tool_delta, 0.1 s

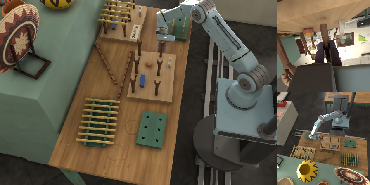R 124 1205 1048, -10 50 -86, 99 0 -11, 15. Base. Camera 1294, 0 85 53, 100 0 0

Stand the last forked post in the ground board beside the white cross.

R504500502500500500485 B500500500
